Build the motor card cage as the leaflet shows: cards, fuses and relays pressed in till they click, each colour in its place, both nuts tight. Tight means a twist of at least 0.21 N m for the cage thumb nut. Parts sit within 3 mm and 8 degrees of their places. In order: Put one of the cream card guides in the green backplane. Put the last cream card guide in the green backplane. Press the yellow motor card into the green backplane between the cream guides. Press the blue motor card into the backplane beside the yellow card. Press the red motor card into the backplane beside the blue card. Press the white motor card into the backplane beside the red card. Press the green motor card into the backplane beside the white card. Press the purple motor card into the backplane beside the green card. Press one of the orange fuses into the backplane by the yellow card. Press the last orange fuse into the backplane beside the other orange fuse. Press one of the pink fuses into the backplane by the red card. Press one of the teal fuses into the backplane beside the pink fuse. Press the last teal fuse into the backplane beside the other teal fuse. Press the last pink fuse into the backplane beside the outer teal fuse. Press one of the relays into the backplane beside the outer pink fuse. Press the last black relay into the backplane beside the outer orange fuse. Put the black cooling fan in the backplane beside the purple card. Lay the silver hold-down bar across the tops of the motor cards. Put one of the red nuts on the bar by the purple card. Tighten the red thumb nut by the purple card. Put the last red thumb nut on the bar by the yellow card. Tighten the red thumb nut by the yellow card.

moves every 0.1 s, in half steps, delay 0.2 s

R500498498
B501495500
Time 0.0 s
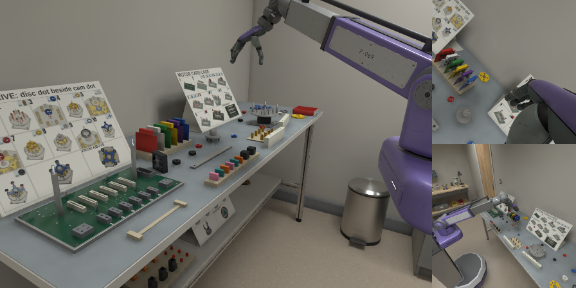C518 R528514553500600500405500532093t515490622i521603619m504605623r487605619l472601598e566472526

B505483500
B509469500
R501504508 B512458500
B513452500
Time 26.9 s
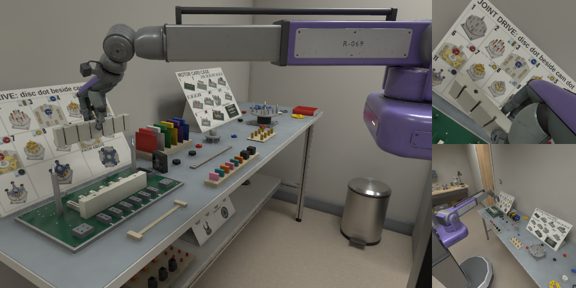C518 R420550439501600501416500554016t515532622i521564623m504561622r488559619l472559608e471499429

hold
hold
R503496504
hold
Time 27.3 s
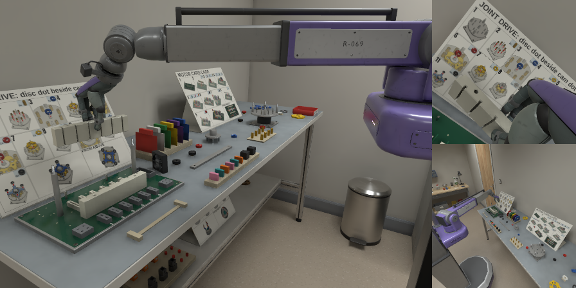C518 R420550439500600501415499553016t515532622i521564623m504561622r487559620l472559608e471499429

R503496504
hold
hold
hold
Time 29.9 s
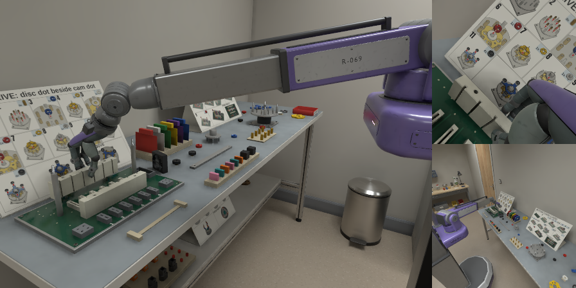C518 R414581435500600500407500537016t515532622i521564623m504561622r487559620l472559608e466526429

R502508500
R502508502
R502508502
R502506500
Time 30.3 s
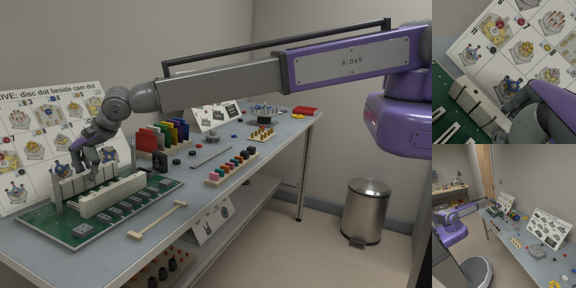C518 R414584435501600500407501537016t515532622i521564623m504561622r487559620l472559608e466528429

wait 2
Rt500507498i500496499m500498499r500499500
R502502500t500501500i500499500m500499500r500499500
Rt500499500i500501500m500501500r500501500l500501500
R502496500
R502478502t500499500i500501500m500501500r500502500l500502500
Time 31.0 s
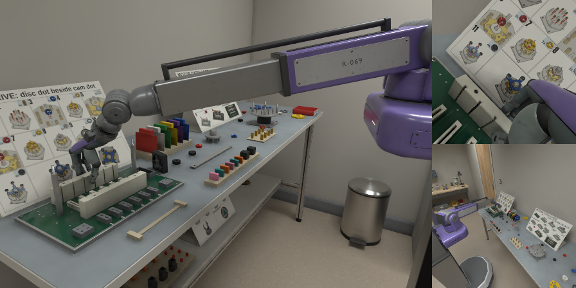C518 R414586435500600500407500537017t515531622i521564623m504562622r487559620l472559608e466530429

R504454502i500501500m500502500l500502500
R507434511t500496499i500504500m500505500r500505500l500505500
R513426526500502500500t500492499i500509500m500509500r500509500l500511500
R524438551t500490499i500512500m500511500r500514500l500514500
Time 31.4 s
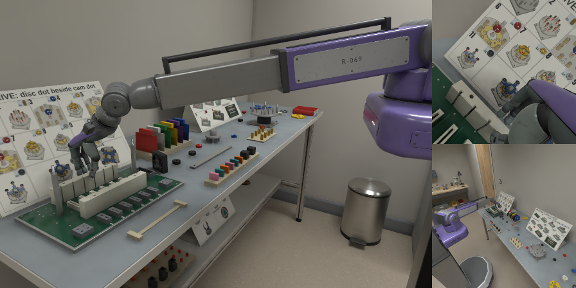C518 R414579435500600500407500537020t515529622i521566623m504564623r487561620l472561608e466526430

R535458575500504500500t500493500i500508500l501510500
R542472596500506500500r501507500l500507499
R548480611500506500500i500499500
R551482618500506500500i500499500
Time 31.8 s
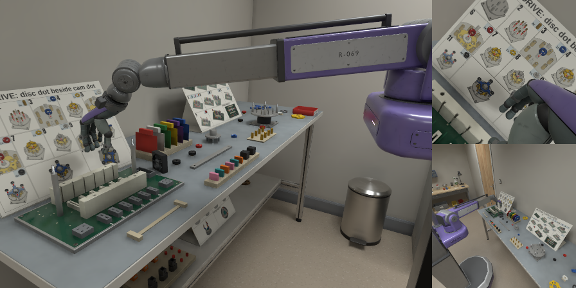C518 R420568448500600500408500539041t515520621i521577623m504575623r487575620l473575608e471515438

R551482620
R551482620500504500500
R551480618500506500500
R551480618502508500500
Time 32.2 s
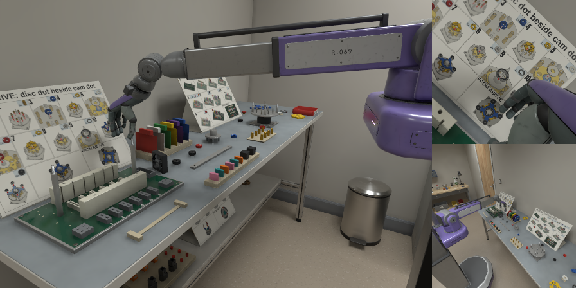C518 R430565473500600499409500542042t515519622i521576623m504576623r488576620l472578607e481512458

R550482615502506500500
R552482616500506500500
R552482616500506500500
R550482613502506500500
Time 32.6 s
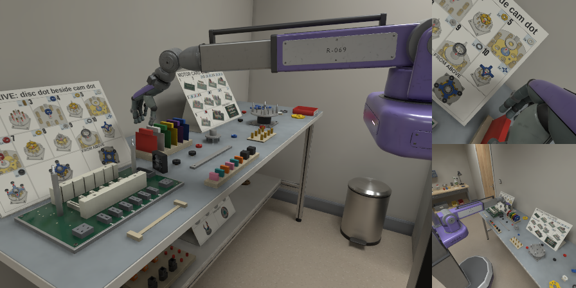C518 R442560502500600499412500547042t515519622i521576623m504576623r488576620l472578607e493508484

R545486605
R537498585502504498500
R528510562
R516524534500502500500
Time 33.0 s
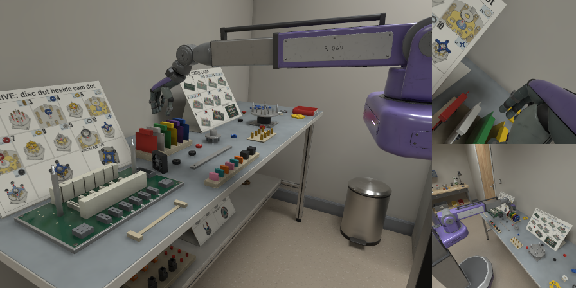C518 R451558522499600500413500549042t515519622i521576623m504576623r488576620l472578607e499506499

R508532515
R503522504
R502506500
hold
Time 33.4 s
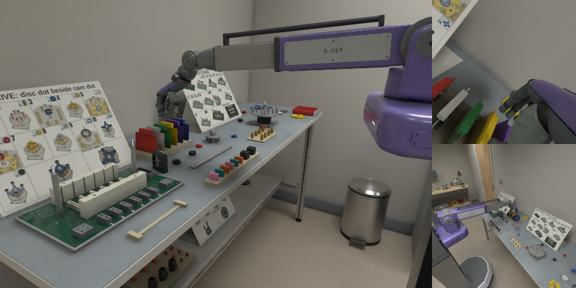C518 R454564529500600499414500550042t515519622i521576623m504576623r488576620l472578607e502510506

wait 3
R502498498
hold
R500498498
hold
hold
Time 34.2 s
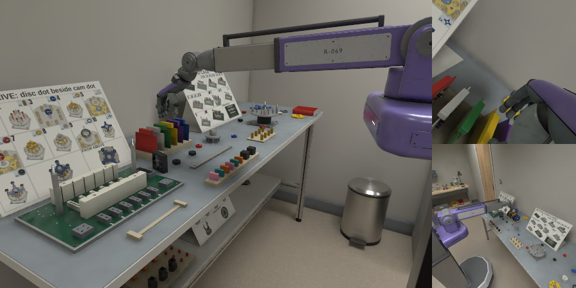C518 R454564529500600500414500550042t515519622i521576623m504576623r488576620l472578607e502511506

hold
Rt500497501i499504500m500497499r500499499
Rt500488502i498513500m500485493r500489497l501496500
Rt500479501i496521497m501474483r501472486l504477497
Rt500476500i496522496m502467470r502463471l507463483
Rt500483498i497514496m501477473r503469465l508464469
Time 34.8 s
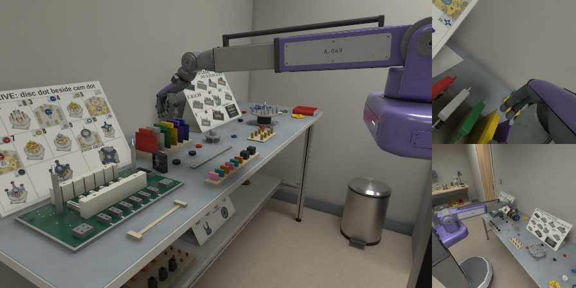C518 R454564529500600500414500550046t515515623i520581623m504570621r488573619l472577607e502511506

Rm500491485r502483474l505478469
Ri499502499m501496493
Rr500499495l502498494
R502500500t500502500i500499500m501498497l502499496
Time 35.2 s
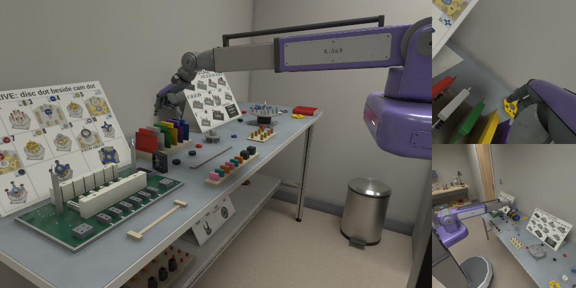C518 R454564529500600500414500550064t515491622i516603619m506538590r491533583l480535580e502511506

R504510501498500504500t500506500i500496501r500500498
R504522501493500505500
R504526501494500503500t500506500
R502524500t500505500
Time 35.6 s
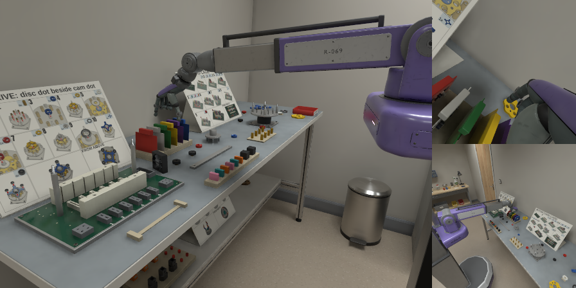C518 R454565529499600499414500550061t515493622i516602619m507536587r491532578l481532571e502512506

R502518500t500505500
R502510500t500505500i500504499
R502504500t500505500
Rt500504500
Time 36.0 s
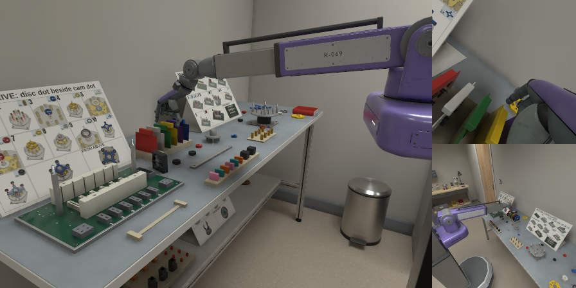C518 R454571529498600496414500550052t515500622i516599619m507536587r491532578l481532571e503517507

Rt500503500
Rt500503500
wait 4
Rt500501500
Ri500496501
Rt500507500i500490503m500499497r500499496l501500497
Rt500513500i500485504m500498496l502499496
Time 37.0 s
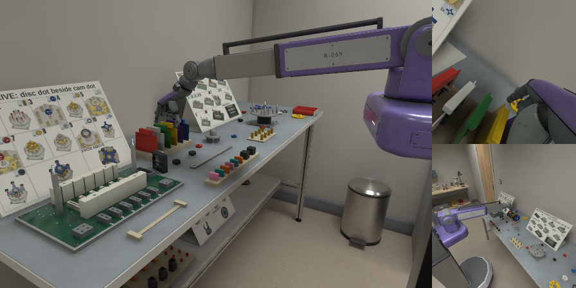C518 R454571529498600496414500550048t515507622i516603619m507536587r491532578l481532571e503517507

Rt500514500i500487503m500498496r500499496
Rt500514498i500487501m500498496r500499496l502500496
Rt501514497i500488501m500498496r500499496l502500496
Rt501516497i500488501m500499496r500499496l502500496
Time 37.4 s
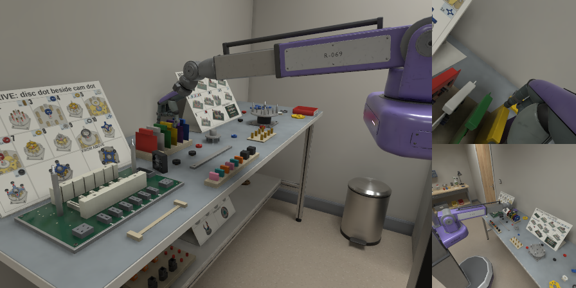C518 R454571529498600496414500550029t515516622i516587623m507534583r491531574l482531567e503517507

Rt501517497i500487501m500499496r500499496l501500496
Ri501486501m500499496r500499496l501500496
Rm500499496r500499496l501500497
R500496500m500499496r500500496l500500497
